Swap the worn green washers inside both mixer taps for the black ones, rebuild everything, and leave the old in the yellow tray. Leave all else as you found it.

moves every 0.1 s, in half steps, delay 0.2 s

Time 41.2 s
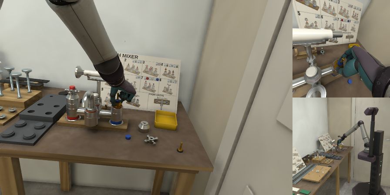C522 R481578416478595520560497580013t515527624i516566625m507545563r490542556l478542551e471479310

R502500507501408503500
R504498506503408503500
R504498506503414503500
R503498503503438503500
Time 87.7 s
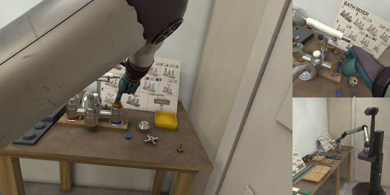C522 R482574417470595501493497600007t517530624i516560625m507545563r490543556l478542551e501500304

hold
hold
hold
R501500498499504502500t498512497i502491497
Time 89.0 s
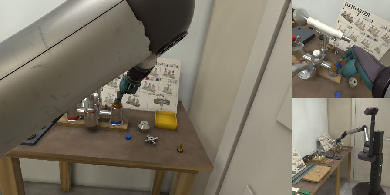C522 R482574417469595504504497600017t516523625i515568625m507544567r490542559l478540554e497495304

R497498490501588498500m500500502r500500502l500500502e315394543
R499494491503584499500m500500502e311416548
R498490493503578499500r500500502e319442548
R498488495503572499500m500500502r500500502l501500501e333462547
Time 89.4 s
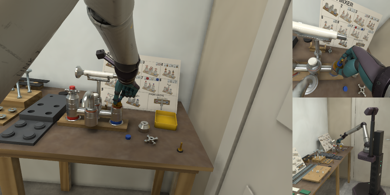C522 R481575416474595516546498589016t515525625i515568625m507543572r490541564l478539558e472478309

R498490495501572498500r500499501e346480545
R498492495501576498500t501501500l500500501e359494543
R497494497501584498500e374506544
R495494496501594496500
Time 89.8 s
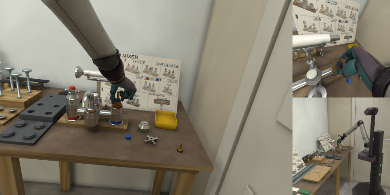C522 R481574416482595525576498564016t514525625i515569625m507543574r490540566l479539559e448474316

R494494498499608496500
R492496497499620496500
R489496500499628497500
R487498500499626497500
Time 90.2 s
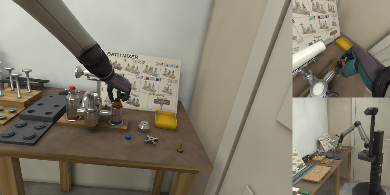C522 R481574415496595531598498519015t515525625i515569625m507543574r490540566l478539560e432477324

R487500500499616497500
R488502498498592499500
R490502499498558499500
hold
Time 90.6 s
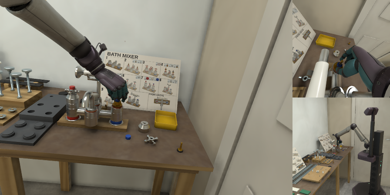C522 R481573416517595527589497455015t515525625i515569625m507543574r490540566l478539560e424488337

hold
hold
hold
hold
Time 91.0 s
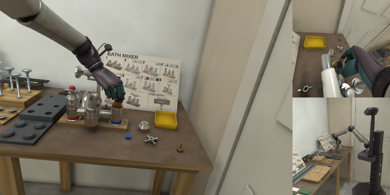C522 R480574416522595523580496440015t515525625i515569625m507543574r490540566l478539560e424491340

Rt500506500i500495500
hold
Rt500505500i500495500
Rt500505500i500495500
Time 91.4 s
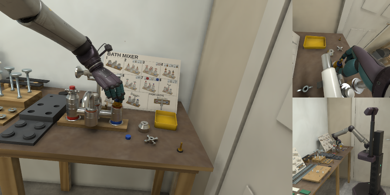C522 R480574416522595523580496440010t515529625i515565625m507543574r490540566l478539560e424491340

Rt500503499i500497499
Rt500508498i501493498m500500498r500501499l500500498
R503500497500492500500m500500497r500501498
R504498495500470500500t500509498i501491498m500500497r500500497l501500497
R508498494500444500500t500510497i501490497m500500497r500500497
R511498493500416500500t500508498i501492498m500500497r500500497l501501497
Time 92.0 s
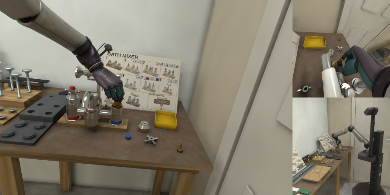C522 R480574416521595523581496441006t515532625i515563625m507543572r490541564l478539558e424490339

R510498495500396500500m500500497r500500497
R510498495500384500500t500510497i501492498m500500497r500500497l500500498
R510498495500380500500t500513496i502491497m500500497r500500497l500500498
R510500497500382500500t500515496i502490497m500500497l500500498
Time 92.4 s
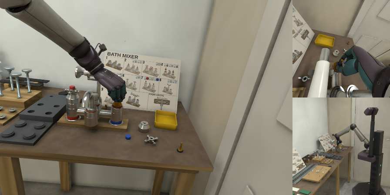C522 R481573416509595530598496480006t516531625i515561625m507544568r491540561l479540555e427480328

R509500499500390500500t500517495i502488496m500500497r499501498l500501498
R509498499501404498500t500518494i502487496
R508500501503418499500t499519494i502485495m500501498r500501498l500501499e613488457
R508500501503428499500r500501499l500501499e623500459
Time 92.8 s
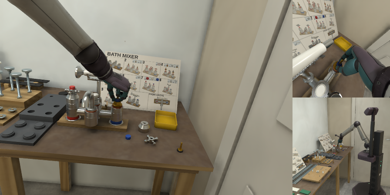C522 R481574416490595529591497541006t517531625i516561625m507544565r490541558l479540552e440474319

R508500501502432501500t499518494e636510457
R508500503502432501500r500501499e650524454
R508500503502432501500e657538452
R506500502502430501500e661554453
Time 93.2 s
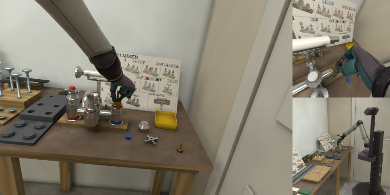C522 R481573416480595523568497573006t517532625i515561625m507545563r490542556l478542551e459475312

R505500504499420502500
R504498506501406503500
R506498506501404503500
R506496506503410503500
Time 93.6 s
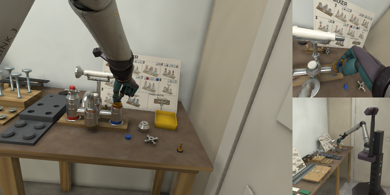C522 R481573416473596513535497594006t517532625i515561625m507545563r490542556l478542551e484484306

R507494505503436503500
R506492502
hold
R503494499502494501500
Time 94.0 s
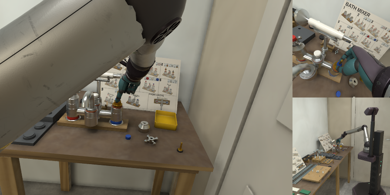C522 R481573417469595500491497600006t517531625i516560625m507545563r490542556l478542551e501501305

hold
R502496501
hold
hold
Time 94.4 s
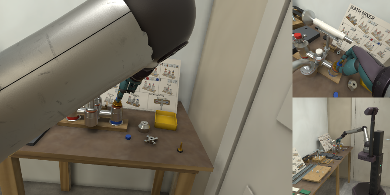C522 R482573417469595499486496599006t516531625i516561625m507545563r490542556l478542551e502502305

R502496501500504500500t499511497i502491497
R503496499500508500500t500502500i500498500
R503496499500510500500t500498500i500502500
R501496498499512502500t500497500i499504500
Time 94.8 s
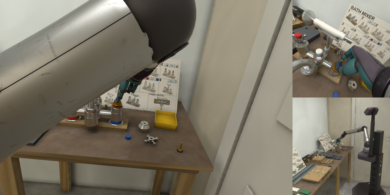C522 R482573417469595499487496599007t516531625i516561625m507545563r490542556l478542551e501501305

R501498498499514502500t500494499i500506499m500500502r500499501l500499501
R499498497500520500500t499495499m500499505r500497503l500500503
R498500495500536500500t499497499i500503500m500499504r500498506l500499503
R496502494500554500500t499500500m499500506l501498506
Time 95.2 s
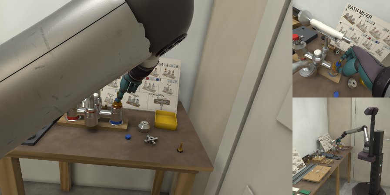C522 R482573417469595501494496600014t516526625i515566625m507545564r490542557l478541552e500498304

R494502492500574500500m499500506r500500503
R497504490501588498500r500500502l500500503
R497500490501590498500r500500502l500500502e316396541
R499496491503584499500m500500502r500500502e316420545
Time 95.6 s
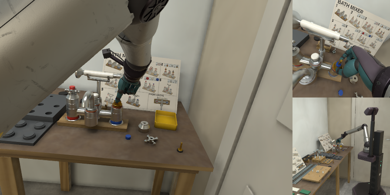C522 R482574417470595509522497597016t515525624i515568625m506544572r490540562l479539558e485485305

R500492494503576499500r500500502e329446545
R500492494503570499500r500500502e339466547
R498494495501570498500e348482546
R496494494501572498500
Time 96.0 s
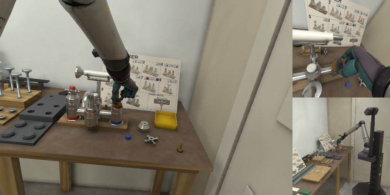C522 R482574416477595521562497578016t515525624i515568625m506543574r490540565l478539559e459475312

R497494497501562498500e387502536
R499494497501542496500
hold
hold
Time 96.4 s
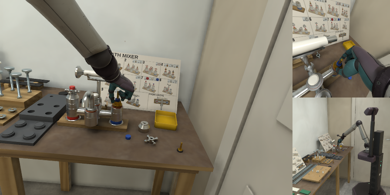C522 R481574416486595528586497551016t515525624i515568625m506543574r490540566l479539559e440474318

hold
hold
hold
Rt500505500i499496500
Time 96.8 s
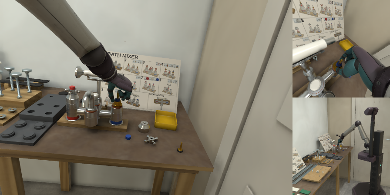C522 R481574416489595529589496546016t515525624i515568625m506543574r490540566l479539559e438474319

hold
Rt500505500i500496500
Rt500499500i500495500
hold
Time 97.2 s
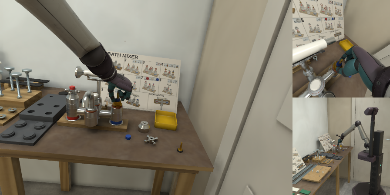C522 R481574416489595529589496546011t515528625i515565625m506543574r490540566l479539559e438474319

Ri500495500
Rt500505499i500497499
Rt501510498i501494498m500500498r500501498l500500499
R501500498500490500500t501510498i501494498m500500497r500500497l501500497
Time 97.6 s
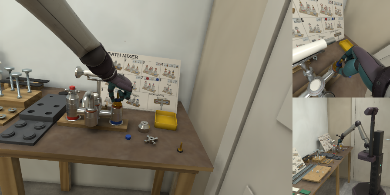C522 R481574416489595529589496546010t515527625i515561626m506543574r490540566l479539559e438474319

R502500501500470500500i501493498m500500497
R504500501499452502500t500508498i501492498m500500497r500500497l501501497
R504500501499440502500t500509498i501490497m500500497r500500497
R506498502502436501500t500510498i502489497m500500497r500500497l500500498e636510457
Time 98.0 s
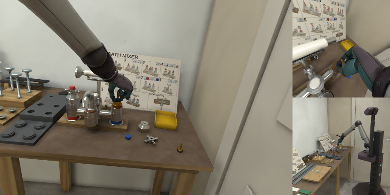C522 R481574416486595527583496556007t516530624i515561625m506544571r490540562l479539556e443474317

R504500501502432501500t500512497i502488496m500500497r500500497l500500498e648522455
R503500503502426501500t500514496i502487496m500500497l500500498e660540451
R503498503502422501500t500515495i502486495m500500497r499501498l500501498
R502498505502414501500t500516495i503485494m500500497
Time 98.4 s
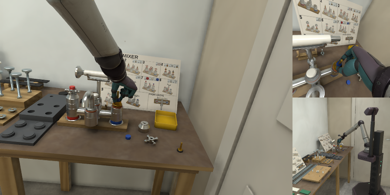C522 R482574416477595520558497581007t516530624i516560625m506544567r491540559l479540553e465476311

R502498507502406501500t500517495i503484494r500501499l500501499
R502496505504406501500m500501498r500501499l500501499
R502496505503414503500
R501494503503436503500
